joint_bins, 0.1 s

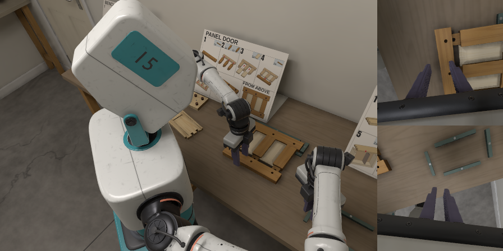R joints 114 52 -111 107 -76 85 49, 442 -250 137, 1 0 -100, 4 -100 0, 18. L joints 85 28 -91 113 -95 89 25, 376 69 49, 0 0 -100, 87 49 0, 46. Torso joints 364. Base. Camera 92 -547 994, 13 67 -73, 93 -34 -15

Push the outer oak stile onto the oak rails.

128 128 128 128 128 128 128 35 128 119 128 127 127 129 135 91 128 128 128 128
